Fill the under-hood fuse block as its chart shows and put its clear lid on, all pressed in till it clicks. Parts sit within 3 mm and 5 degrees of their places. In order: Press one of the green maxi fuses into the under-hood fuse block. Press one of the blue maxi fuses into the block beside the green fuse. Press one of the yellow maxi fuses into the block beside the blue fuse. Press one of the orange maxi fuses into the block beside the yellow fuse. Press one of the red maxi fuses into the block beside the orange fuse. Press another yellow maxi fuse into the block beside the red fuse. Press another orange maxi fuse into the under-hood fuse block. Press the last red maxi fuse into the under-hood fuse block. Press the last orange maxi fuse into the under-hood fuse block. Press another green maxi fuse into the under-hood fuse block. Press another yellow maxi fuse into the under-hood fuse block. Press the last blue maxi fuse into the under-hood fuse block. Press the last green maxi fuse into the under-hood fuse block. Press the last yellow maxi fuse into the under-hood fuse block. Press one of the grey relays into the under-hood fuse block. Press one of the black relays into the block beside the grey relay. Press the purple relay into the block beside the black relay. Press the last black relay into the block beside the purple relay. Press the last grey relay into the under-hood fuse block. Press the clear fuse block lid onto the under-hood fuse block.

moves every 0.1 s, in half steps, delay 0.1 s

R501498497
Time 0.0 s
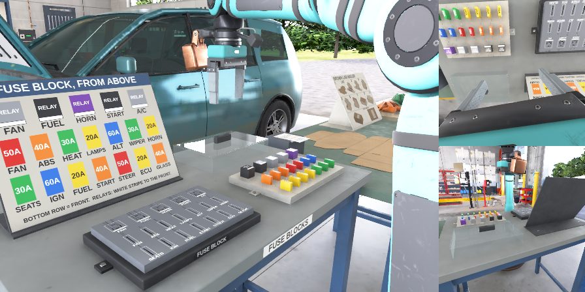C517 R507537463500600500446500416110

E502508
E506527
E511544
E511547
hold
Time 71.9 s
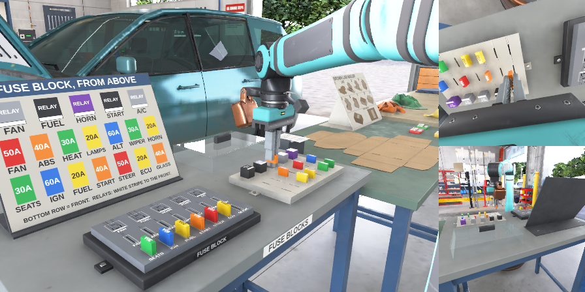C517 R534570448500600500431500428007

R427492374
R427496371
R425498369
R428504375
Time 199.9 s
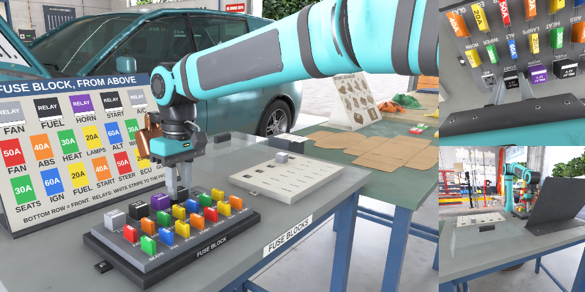C517 R481581417500600500431500428027

R501496499
R501492499
R501490499
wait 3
R501490499500500500515
hold
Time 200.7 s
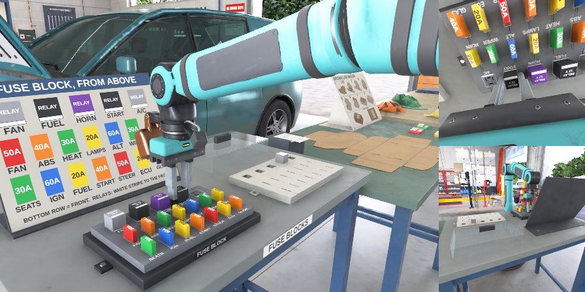C517 R481581417500600500431500428028

hold
hold
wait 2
R503488500
R504472502
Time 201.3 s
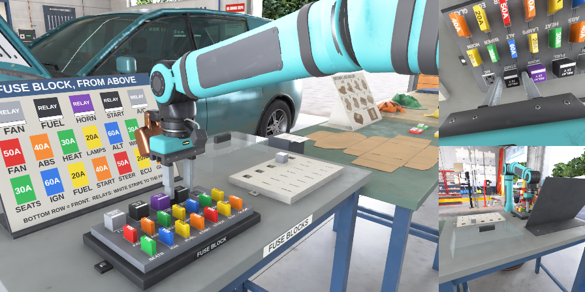C517 R481580417500600500431500428041

R517458515
R534454536
R559460562
R580474584
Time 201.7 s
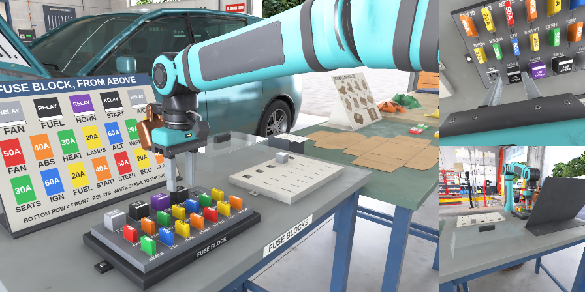C517 R483575419500600500431500428041

R594484599
R601492606
R603496609
R603498609
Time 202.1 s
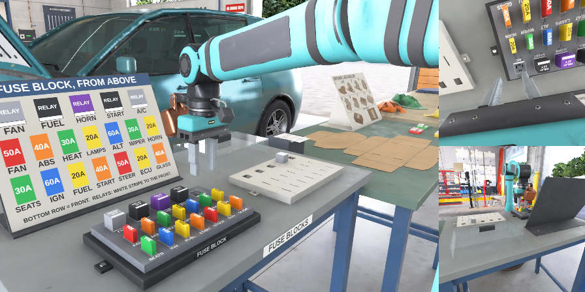C517 R495572433500600499431499428041

R603498609
R603498609
R605498610
R605498610
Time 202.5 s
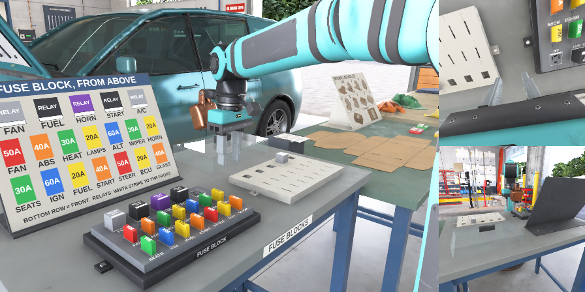C517 R510572449499600499431499428041

R605498610
R603498609
R603498609
R603498609
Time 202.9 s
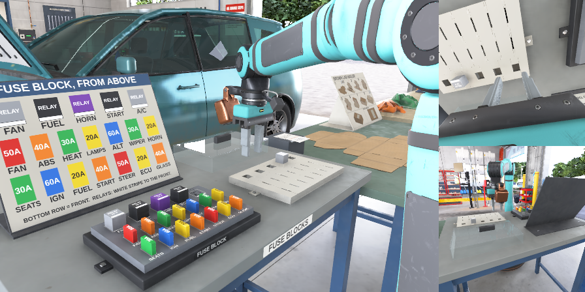C517 R526572466499600499431499428041

R601500606
R594506598
R579512583
R564518564
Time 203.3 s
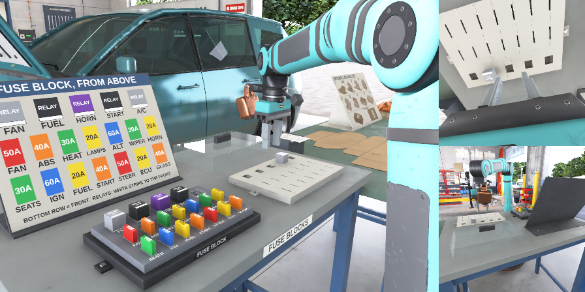C517 R541572483500600499431499428041

R544522544
R526520525
R514518512
hold
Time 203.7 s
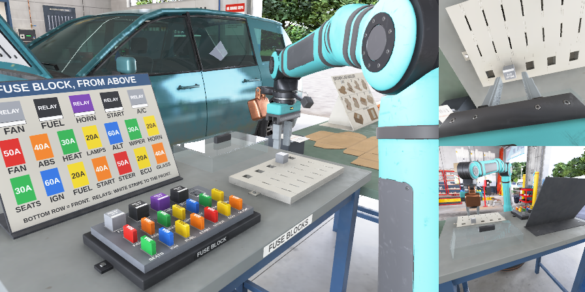C517 R549576492500600500431500428041

hold
hold
hold
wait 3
R499496496
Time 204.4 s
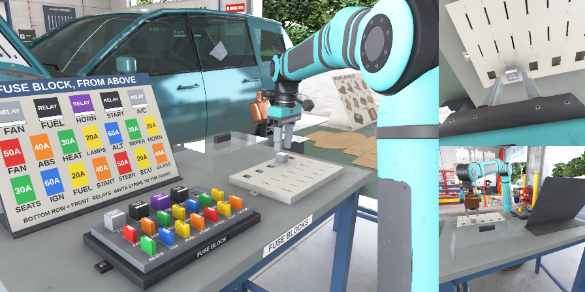C517 R550577493500600500431500428041

hold
hold
R500514497
R500530497
R500540497
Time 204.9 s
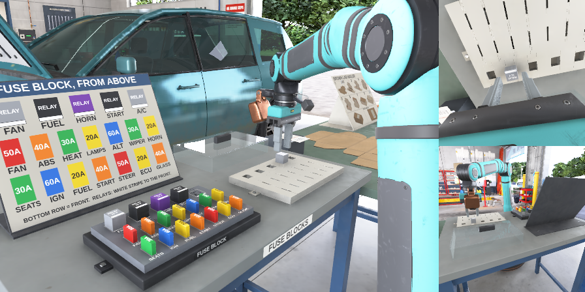C517 R550577492500600500431500428041

R500536497
R500526497
R500516497
hold
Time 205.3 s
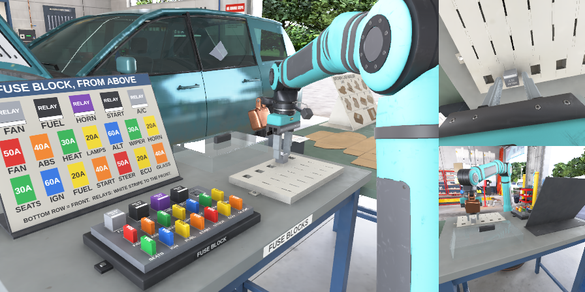C517 R550583492500600500431500428041

hold
hold
R501496499500500500460
R501496499500500500460
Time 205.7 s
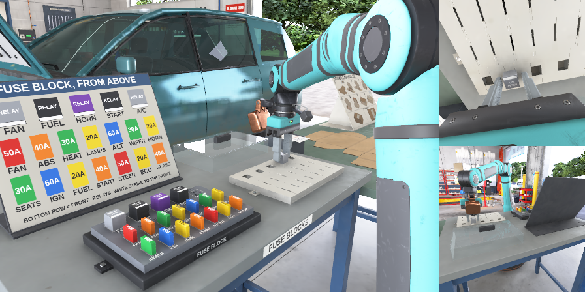C517 R550585492500600500431500428041

R501496499500500500471
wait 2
R500496497
R500486497
R500470497
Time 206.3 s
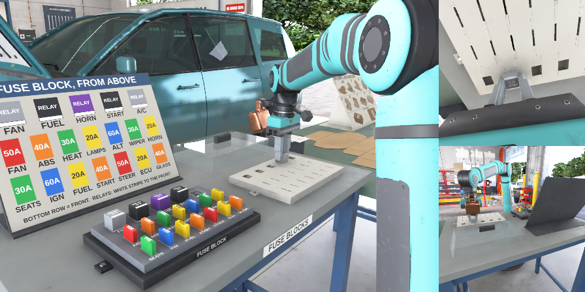C517 R550584492500600500431500428026

R497448494
R492426486
R475418468
R452422444
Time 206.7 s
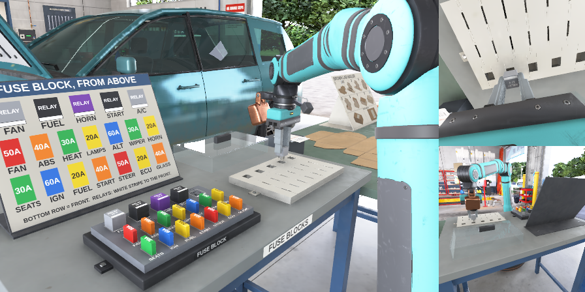C517 R549577492500600500431500428026

R428440419
R413464403
R406482393
R404492390
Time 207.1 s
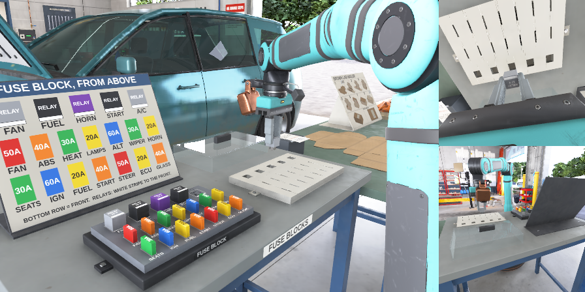C517 R539569480501600500431500428026

R404496390
R402496389
R402498389
R402498389
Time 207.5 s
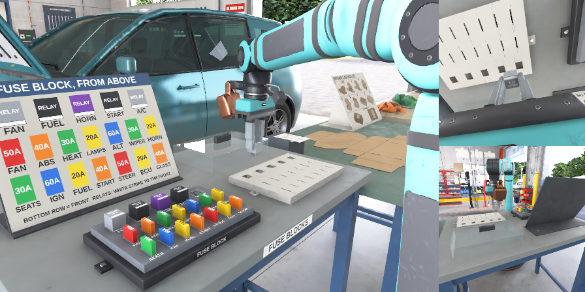C517 R524568464501600500431500428026

R402498389
R402498389
R402498389
R402498389
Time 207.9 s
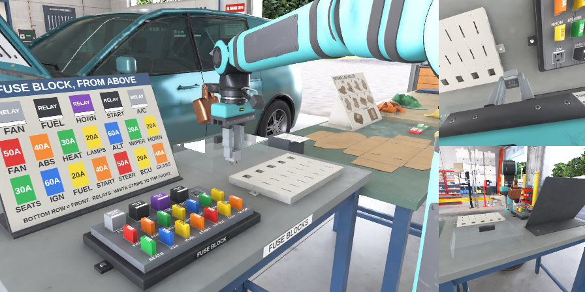C517 R509569447501600500431501428026

R408504394
R416512403
R431524422
R449534444
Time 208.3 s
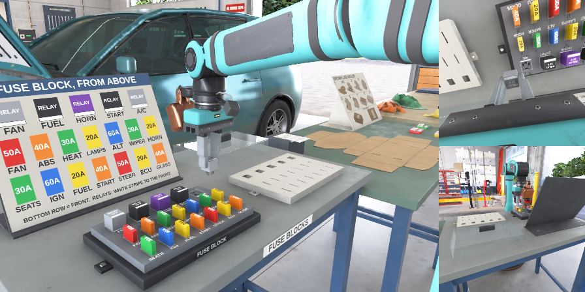C517 R495570432501600500431501428026

R468534464
R484528480
R493520490
R499510496501500501500
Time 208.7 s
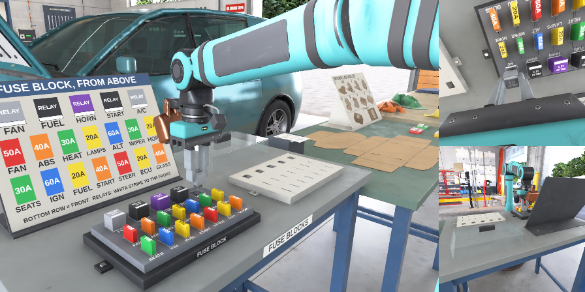C517 R490575426500600500431500428026

hold
hold
hold
hold
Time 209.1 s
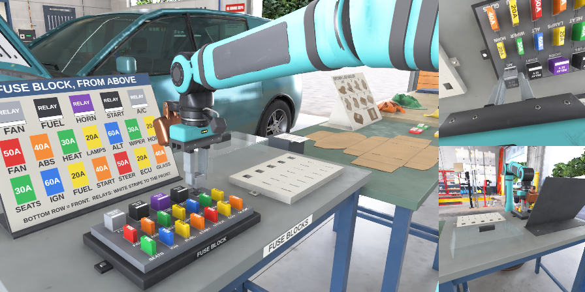C517 R490576426500600500431500428026

hold
hold
R501498499
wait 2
R501502499
R501508499
R501514499
R501518499
R500522500
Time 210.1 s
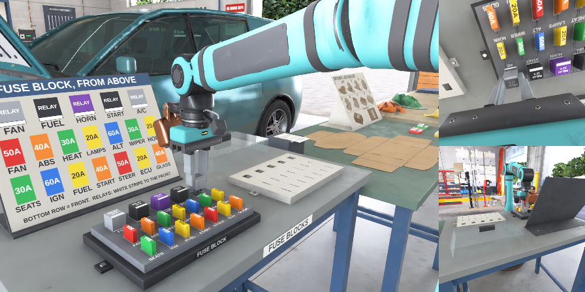C517 R490577426500600500431500428026

R501528499
R501534499
R501540499
R501538499
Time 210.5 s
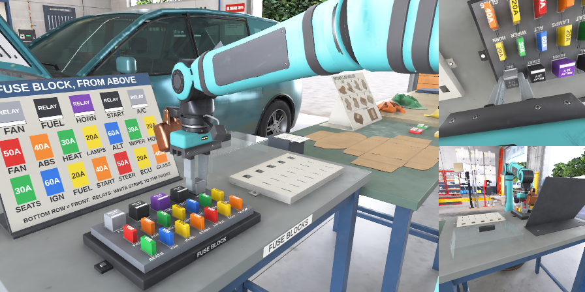C517 R490580426500600500431500428026

R501528499
R501512499
R501496499
R501492499
hold
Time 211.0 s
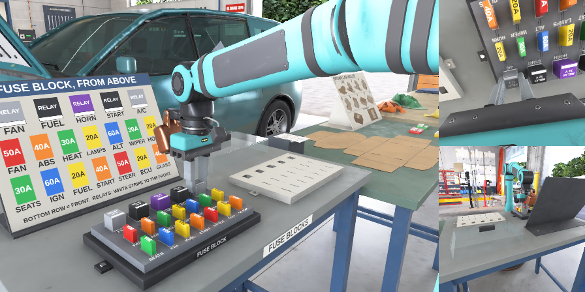C517 R490581426500600500431500428026

hold
hold
R501490499500500500515
hold
hold
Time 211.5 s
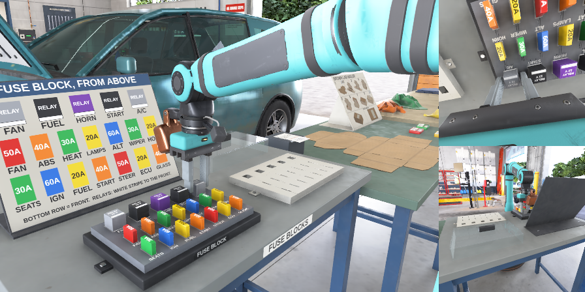C517 R490580426500600500431500428042

R500498497
hold
R500498497
R501494499
R501484499
R503468500
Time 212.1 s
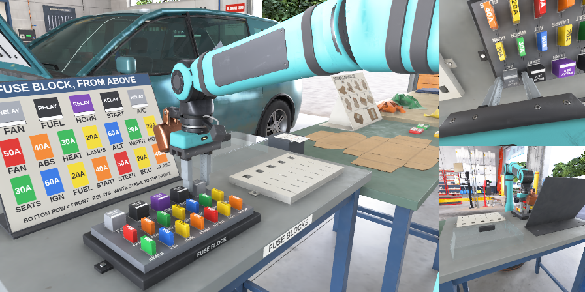C517 R490580426500600500431500428041

R507450504
R512434513500502500496
R529434533500510500500
R545442553500518500500
